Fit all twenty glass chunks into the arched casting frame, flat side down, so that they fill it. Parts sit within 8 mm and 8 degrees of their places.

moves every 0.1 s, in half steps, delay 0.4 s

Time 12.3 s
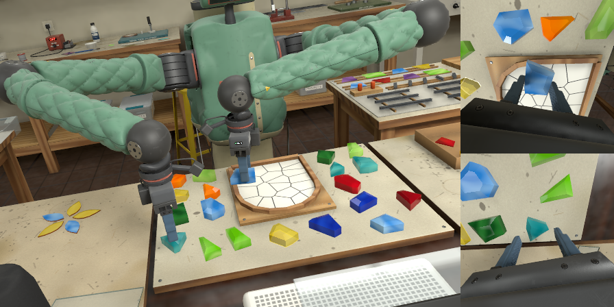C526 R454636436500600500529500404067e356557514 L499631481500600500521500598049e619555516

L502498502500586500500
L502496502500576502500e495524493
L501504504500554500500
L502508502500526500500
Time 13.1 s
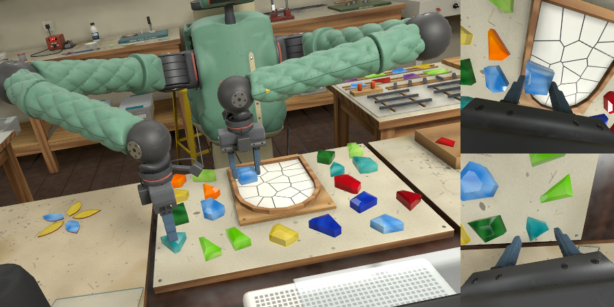C526 R454636436500600500529500404067e356557514 L499631482500600501599500510049e620563514

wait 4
R504506503 L504506503500502502500
R504518501 L504516503498502502500
R504526501 L504524503
R502524500 L502526502
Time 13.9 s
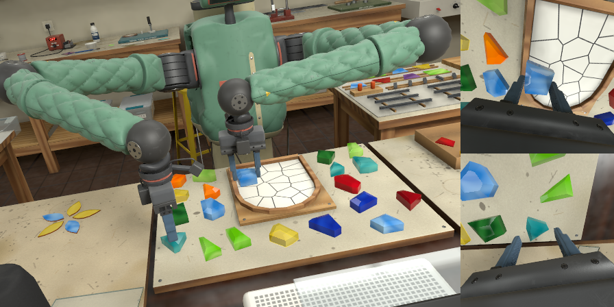C526 R454636436500600500529500404067e356557514 L499633482500600501600500506049e620564514

R502520502 L500524502e491520492
R502514502 L498516502e493510495
R501506504 L500506502e491512494
R499502504500500500460 L502504502500500500510e495514495
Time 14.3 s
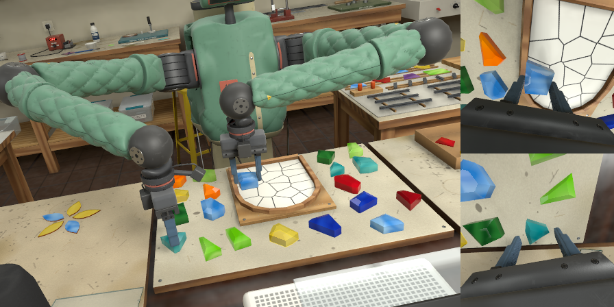C526 R454639436500600500529500404067e357559513 L499636482500600500600500505049e621566514

R502500502500500500460 L502502502
R502502502500500500460
R502498500500500500460
R500498500500500500490
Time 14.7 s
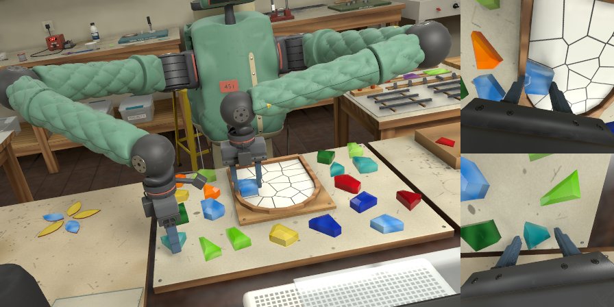C526 R454643436500600500529500404067e357561513 L499641482500600500600500505049e620568513

R502498502498500500490
R502498502498500502490
hold
R502498502500500500500
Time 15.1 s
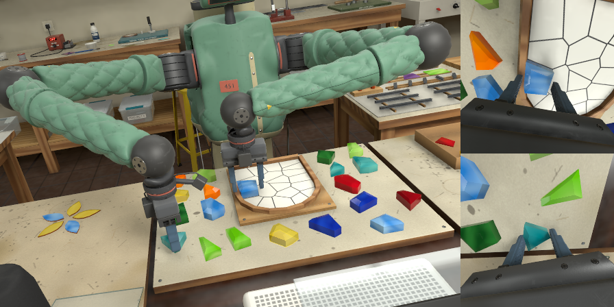C526 R454644436500600500529500404049e357561513 L499641482500600500600500505059e620568513

hold
hold
R500476502 L502476502
R503454505500498500500 L504454503
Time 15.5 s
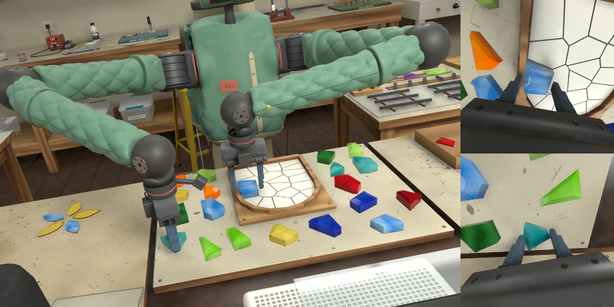C526 R454644436500600500530500404049e357561513 L499641482500600500600500505059e620568513

R516444513500490500500e516482493 L519452508500496500500
R532446525500478502500e522476490 L538462514500490500500
R553452539500470502500 L566476517500484500500e549494530
R568462550502466500500 L583484523500482500500e567496542
